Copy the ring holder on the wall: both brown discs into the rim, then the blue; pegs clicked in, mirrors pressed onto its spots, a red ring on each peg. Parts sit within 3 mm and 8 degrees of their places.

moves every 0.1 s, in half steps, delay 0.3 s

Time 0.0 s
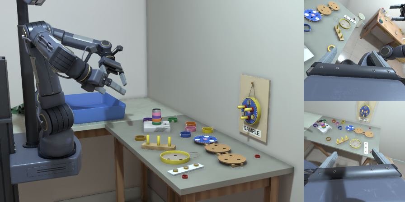C512 R464568590566556550566489426110e388517627 L456576707529560425430460441110e364520749

hold
B505500500
B518500500
R501500502 L501500502 B534500500
B542500500
L507502503 B539500500
B524500500
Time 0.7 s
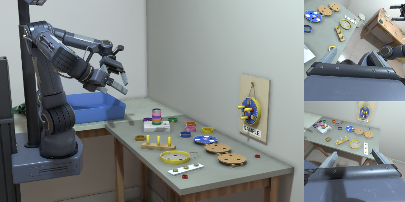C512 R467567591566556550566488426110e391517628 L459576708529560425430460441110e367520750

hold
hold
hold
hold
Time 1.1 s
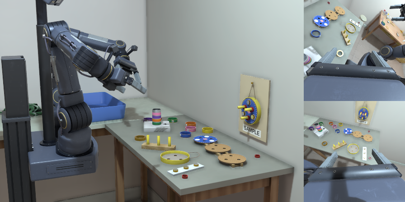C512 R482568597566557550566489426110e405517633 L474577713528560425430459441110e381520755

hold
hold
hold
hold
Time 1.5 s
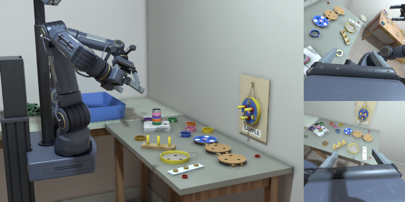C512 R480568596566556550566489426110e404517633 L473576712528560425430460441110e380520755

R514510510500500500460
R532524521500502503460
R556540534501502504460
R571550545499502506460
R579558550499504506460
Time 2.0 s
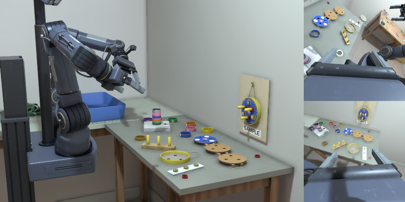C512 R482569597566557550566489426109e404517633 L473576712528560425430460441110e380520755

R580558551499504506467
R579558550499504506500
R579558550499504506500
R579558550499504506500
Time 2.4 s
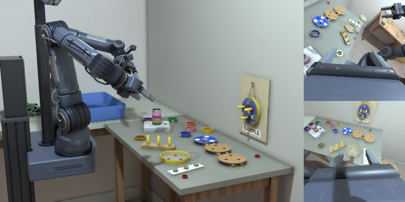C512 R495578605564559548565491425065e406517629 L473576712528560425430460441110e380520755

R581558548499504506500
R581558548498504504500
R582558550498504504500
R582558550499504506500
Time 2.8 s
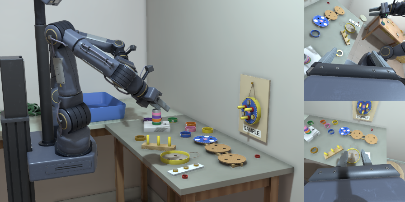C512 R514592617562563547564494423040e416517615 L473576712528560425430460441110e380520755

R582556550499504506500
R582556550499504506500
R579556550499504506500
R581558548499504506500
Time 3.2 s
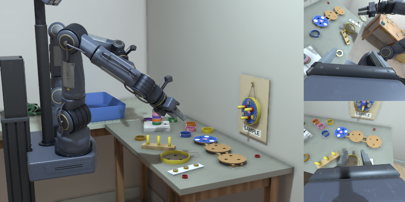C512 R531605628561566545562496422040e433523602 L473576712529560425430460441110e380520755

R582558550498504504500
R582558550498504504500
R579558550499504506500
R574554546499502506500
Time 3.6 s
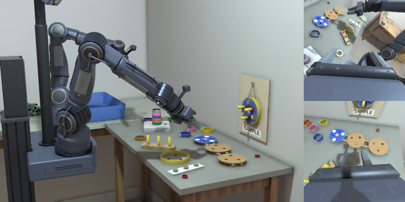C512 R547616638559568543560498420040e454532598 L473576712529560425430460441110e380520755

R566548542498502504500
R551534530
R534524520498502501500
R515510507
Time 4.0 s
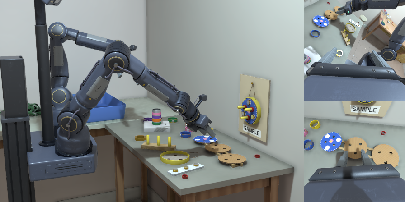C512 R563628648557571542559500420040e472540605 L473576712528560425430460441110e380520755

hold
hold
hold
hold
